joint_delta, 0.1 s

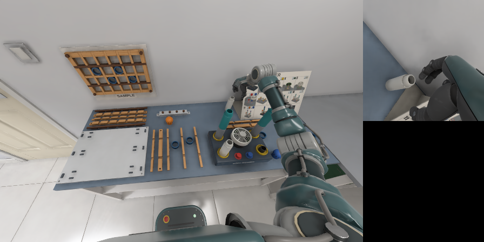R joints 50 45 -26 71 44 -70 -11, 678 -411 197, 3 -22 -97, 99 17 -1, 53, tips 15 13 124, 24 81 126, 7 80 125, -10 40 66, -21 39 60. Torso joints 733. Base. Camera 129 -12 668, 62 -6 -78, -9 -100 0

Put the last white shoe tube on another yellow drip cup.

R552441470378459560458501t500500500i500500500m500500500r500500500l501500500 B500500500
